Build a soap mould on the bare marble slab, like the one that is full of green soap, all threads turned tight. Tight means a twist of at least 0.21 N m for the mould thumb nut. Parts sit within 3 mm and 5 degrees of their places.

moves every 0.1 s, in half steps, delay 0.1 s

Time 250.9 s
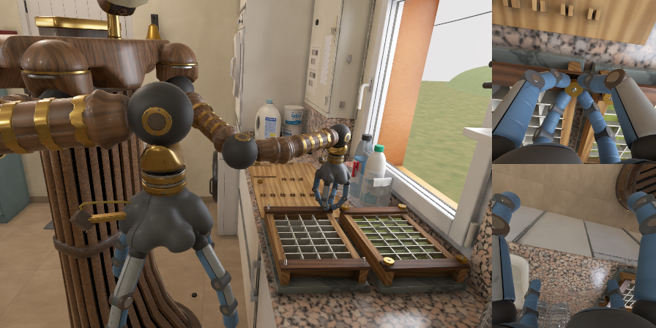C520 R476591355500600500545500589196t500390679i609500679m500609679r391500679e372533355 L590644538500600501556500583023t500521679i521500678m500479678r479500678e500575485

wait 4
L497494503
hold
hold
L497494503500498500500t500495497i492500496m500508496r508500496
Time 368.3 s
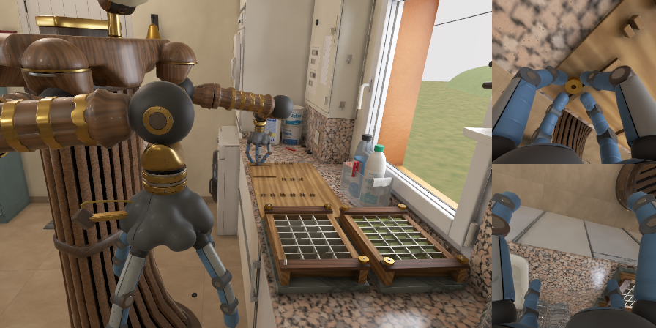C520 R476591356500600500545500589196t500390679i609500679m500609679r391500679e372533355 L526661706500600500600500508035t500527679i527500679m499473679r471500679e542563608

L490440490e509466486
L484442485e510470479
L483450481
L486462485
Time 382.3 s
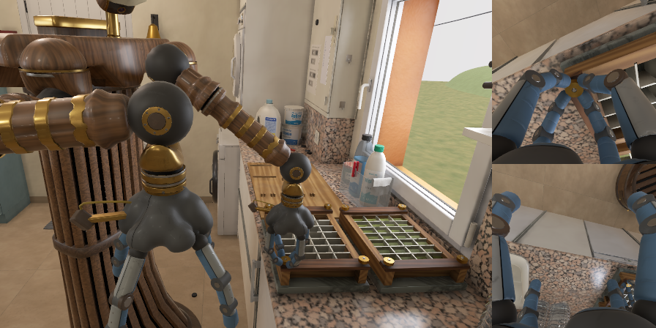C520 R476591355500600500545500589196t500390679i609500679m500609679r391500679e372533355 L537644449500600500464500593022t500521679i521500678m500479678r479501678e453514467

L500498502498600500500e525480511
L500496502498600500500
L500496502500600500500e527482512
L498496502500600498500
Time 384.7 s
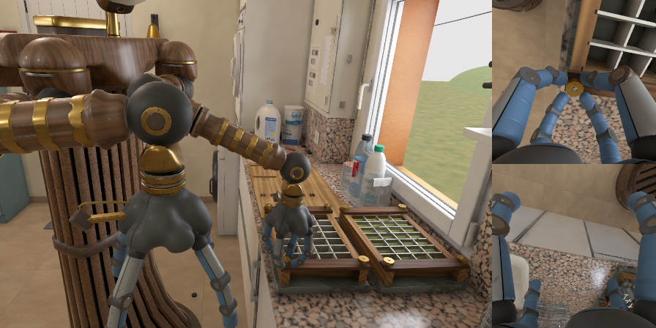C520 R476591355500600500545500589196t500390679i609500679m500609679r391500679e372533355 L537644449500600500542500591034t500527679i527500678m500473678r473500679e441534462

L501500504500404500500t500501500e502510500
L498500502500404500500
L498498502500404500500e502510500
L499498504500406500500
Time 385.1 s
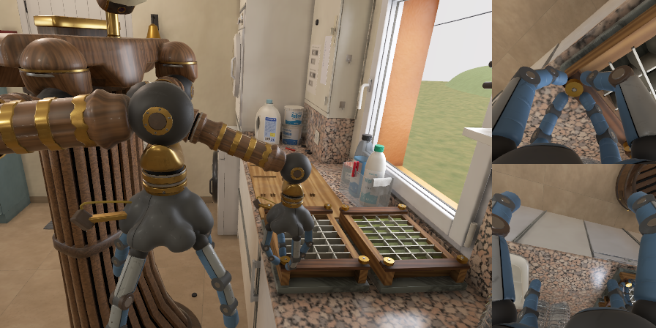C520 R476591355500600500545500589196t500390679i609500679m500609679r391500679e372533355 L537644449500600500470500596035t500528679i527500678m500473679r473500679e440537462

L499498504500406498500e502508500
L499500504500404498500
L500498502498404500500e508508500
L500498502498404500500
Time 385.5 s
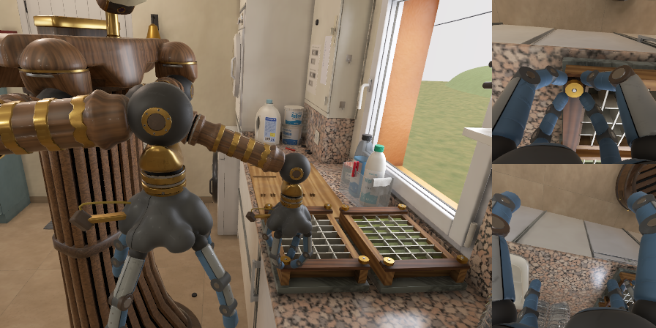C520 R476591355500600500545500589196t500390679i609500679m500609679r391500679e372533355 L537644449500600501415500552036t500528679i527500678m500473679r473500679e439539462

L498498502500406500500e502508500
L498498502500406500500
L499498504500404500500e508506500
L499500504500404500500
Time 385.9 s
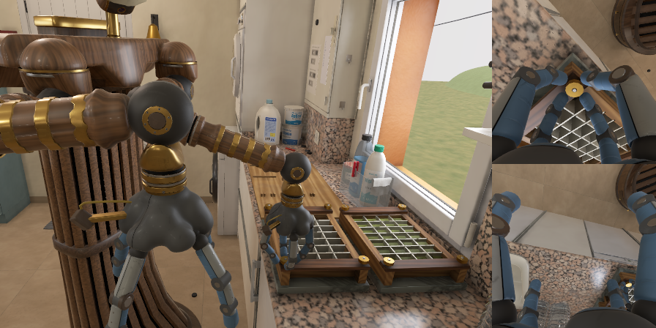C520 R476591355500600500545500589196t500390679i609500679m500609679r391500679e372533355 L537644449500600500402500482036t500528679i527500678m500473679r473500679e439540462

L498498502500404500500e500504500
L498496502500406498500
L499498504500406498500e502506500
L499502504500404500500
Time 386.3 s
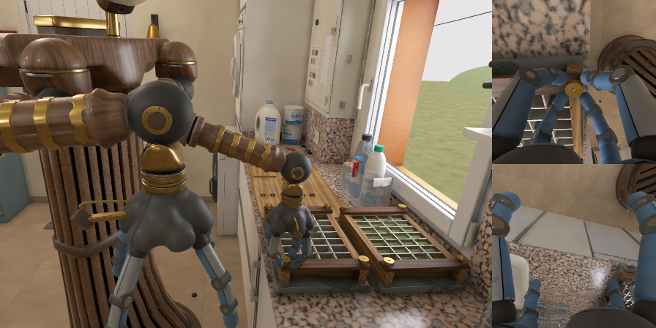C520 R476591355500600500545500589196t500390679i609500679m500609679r391500679e372533355 L537644449500600500438500421036t500528679i527500678m500473679r473500679e438541462

L500498502498404500500e508504500
L499498504500406500500
L499496504500406500500e500508500
L498498502500404498500e502508500
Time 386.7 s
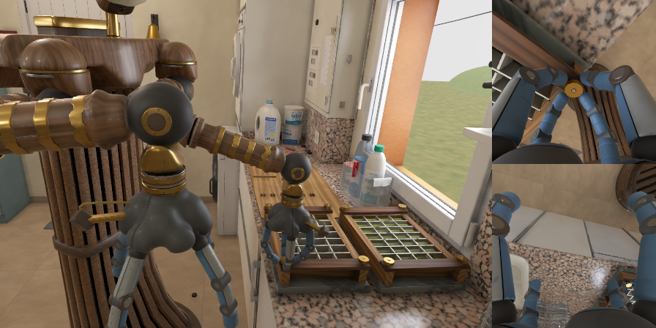C520 R476591355500600500545500589196t500390679i609500679m500609679r391500679e372533355 L537644449500600500506500400036t500528679i527500678m500473679r473500679e439542462

L498498502500404498500
L498500502500406500500e506504501
Re502502500 L498500502500418500500
L498498502500440500500
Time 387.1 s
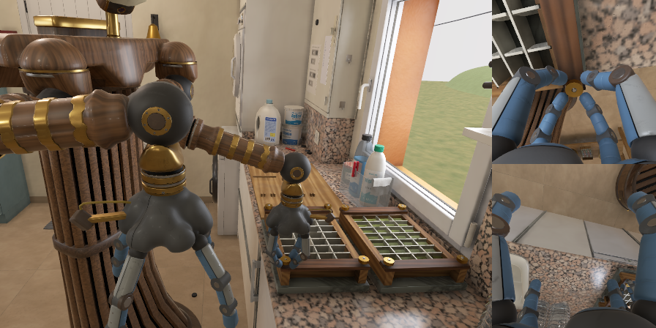C520 R476591355500600500545500589196t500390679i609500679m500609679r391500679e372533355 L537644449500600500570500429036t500528679i527500678m500473679r473500679e438542462

L498496502500466500500
hold
hold
hold
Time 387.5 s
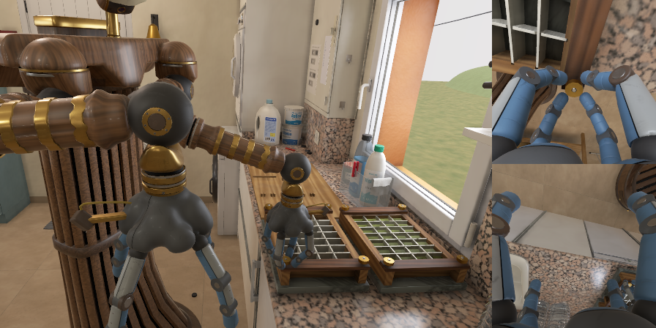C520 R476591355500600500545500589196t500390679i609500679m500609679r391500679e372533355 L537644449500600500588500453036t500528679i527500678m500473679r473500679e438542462

hold
Lt500495500i496500500m500504500r505500500
L501498504500504500500
L501498504500510500500t500495500m500505500r505500500
L498498502498516500500t500495500i496500500m500505500r505500500
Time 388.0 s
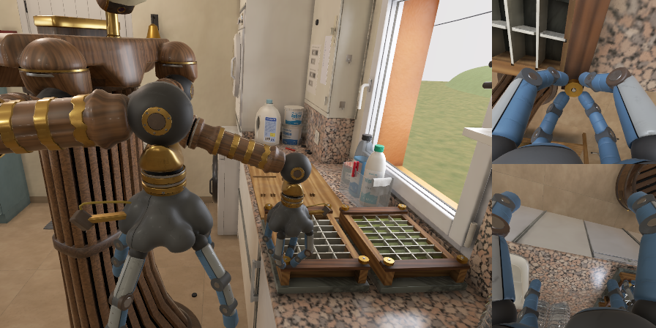C520 R476591355500600500545500589196t500390679i609500679m500609679r391500679e372532355 L537644449500600501587500451028t500524679i524500678m500475679r476500679e438542462

L498498502498540500500t500495500i496500500m500505500r505500500
L498498502500568500500t500499500m500500499r500500499
L498500502500584500500t500496498i496501498m500506497r506500497e502506500
Re504506499 L499500504500592500500t500493495i491501494m501512493r512500493e504498501
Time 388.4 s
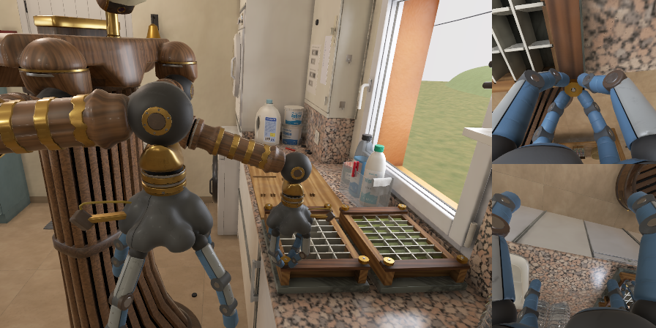C520 R476591355500600500545500589196t500390679i609500679m500609679r391500679e372532355 L537644449500600500563500422025t500521680i523499679m500477679r478500679e438543461

L499500504500594500500t500489494i486501492m501516492r516499492
L499498504498596500500e506498501
L498498502498596500500t500490495
L501498504500596500500e506498501
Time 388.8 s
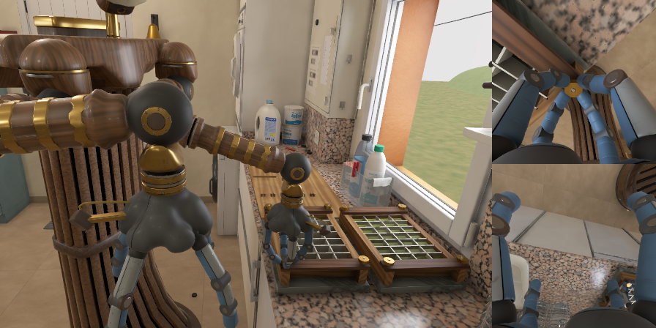C520 R476591355500600500545500589196t500390679i609500679m500609679r391500679e372533355 L537644449499600500496500400022t500520678i522500678m500478678r479500678e439542462

L501496504500596498500
L501496504500594500500
L500498502500594500500e508498500
L500498502500596500500
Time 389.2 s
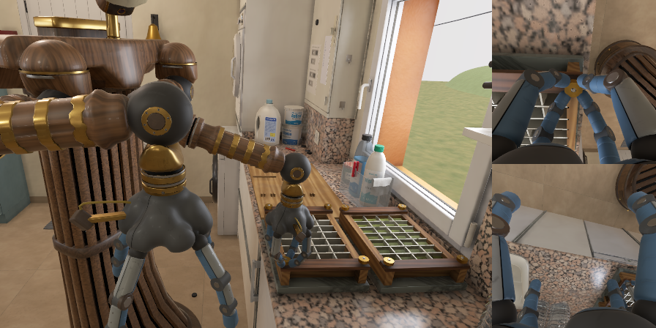C520 R476591355500600500545500589196t500390679i609500679m500609679r391500679e372533355 L537644449500600501431500428022t500520679i521500678m500478678r479500678e438541462

L500496502498596500500e508496500
L500496502498596500500
L500498502500596500500e508500500
L500496502500596498500
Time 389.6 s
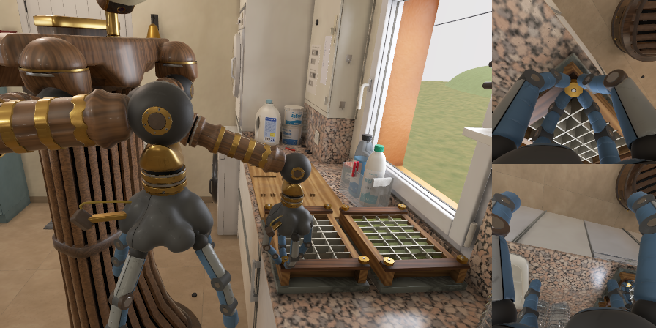C520 R476591355500600500545500589196t500390679i609500679m500609679r391500679e372532355 L537644449500600500400500492022t500521679i521500678m500479678r479500679e439540462

L500496502498594500500e506496501
L500496502500594500500
L500496502500596500500e506496501
L498496500498596500500
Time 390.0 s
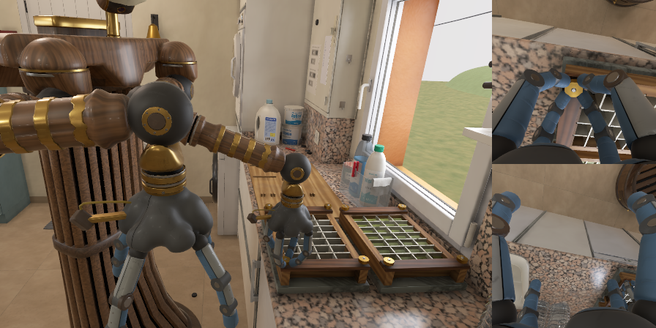C520 R476591355500600500545500589196t500390679i609500679m500609679r391500679e372533355 L537644450500600501420500560022t500521679i522500678m500479678r479500679e439539462

L498496500498596500500e506494501
L498496500500596500500
L498496500500596500500e506496501
L498496502500596500500
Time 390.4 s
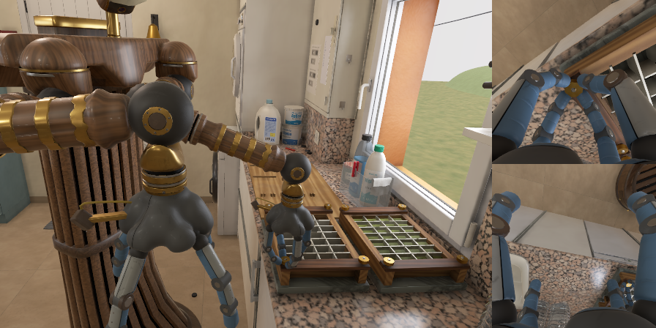C520 R476591355500600500545500589196t500390679i609500679m500609679r391500679e372533355 L537644449500600500480500598022t500521679i522500678m500479678r479500679e440538462

L498496502498594500500e506494501
L498496502500594500500e506494501
L498496502500596500500e511490502
L498496502500596500500
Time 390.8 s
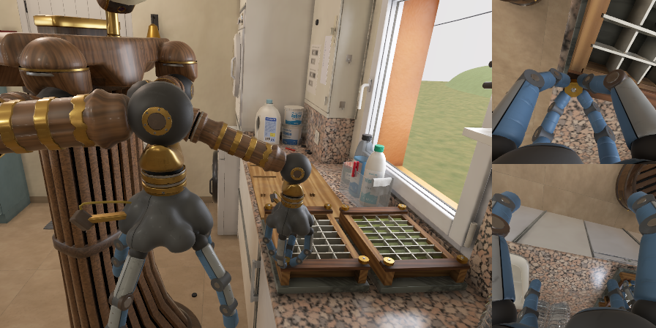C520 R476591355500600500545500589196t500390679i609500679m500609679r391500679e372532355 L537644449500600500550500587022t500521679i522500678m500479678r479500678e440536462

L498496502498594500500e506498501
L498496502500584500500e506496501
L498496502500560500500
L498496502500536500500
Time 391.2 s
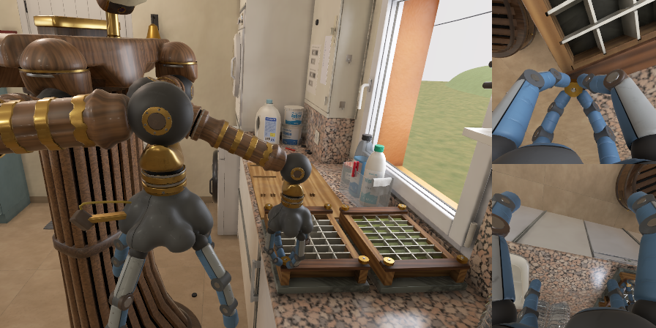C520 R476591355500600500545500589196t500390679i609500679m500609679r391500679e372533355 L537644449500600500592500538022t500521679i522500678m500479678r480500678e441534462

hold
L498496502500504500500i487499493m499513493r514500493
hold
hold
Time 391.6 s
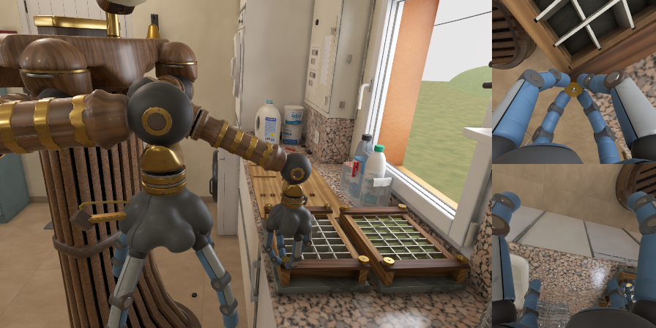C520 R476591355500600500545500589196t500390679i609500679m500609679r391500679e372533355 L537644449500600500596500528023t500521679i522500678m500478678r480500678e441534462

L498496502500496500500t500494497i493500496m500508496r508500496
L498496502500494500500t500499500i499500500m500501500r501500500
L498496502498492498500t500501500i501500500m500499500r499500500
L497496503498486498500t500502500i501500500m500499500r498500500
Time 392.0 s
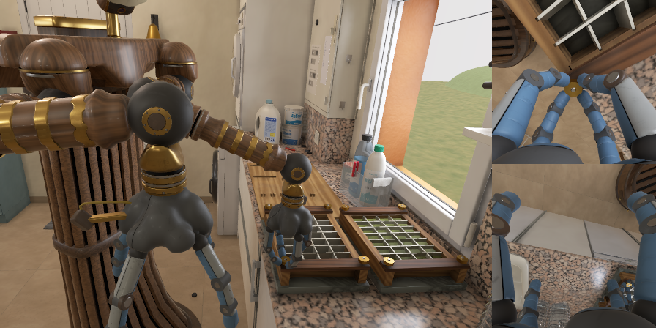C520 R476591355500600500545500589196t500390679i609500679m500609679r391500679e372533355 L537644449500600500595500531024t500521679i523500679m501477679r479500679e441534462

L497498503500462500500t500502499i502500499m499498499r498500499e504506499
L499500504500434502500t500502499i502500499m500497499r497500499
L501500504500416500500t500505499i505500500m500496500r495500500e504514499
L499500504500408500500t500505500m500497501
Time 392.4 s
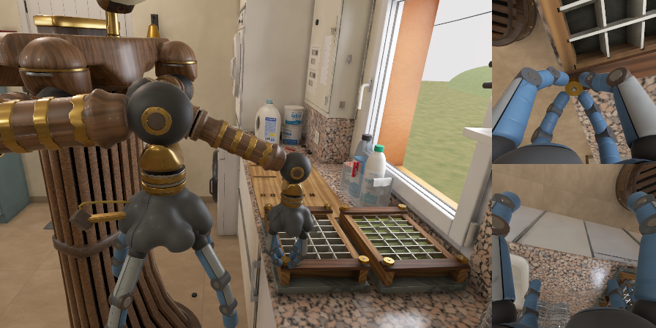C520 R476591355500600500545500589196t500390679i609500679m500609679r391500679e372532355 L537644449500600500578500563030t500525679i525500678m500475678r476500678e441535462

L498496502500406500500t500503501i502500501e502510500
L498496502500404500500
L498498502500404500500t500499500e504512499
L498500502500404500500m500499500
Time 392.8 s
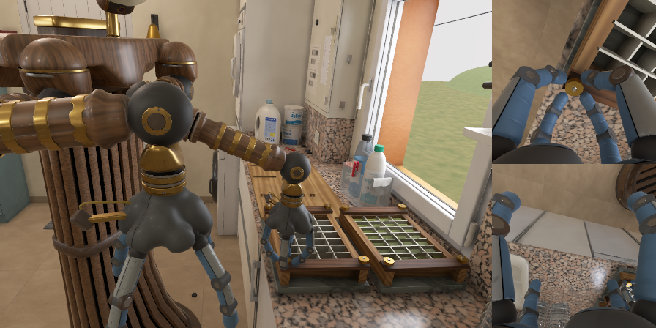C520 R476591355500600500545500589196t500390679i609500679m500609679r391500679e372533355 L537644449500600500517500599036t500528679i528500679m500473679r473500679e440537462

L501500504500406500500e508508500
L499500504500406500500
L499496504500404500500e502508500
L498496502500404500500
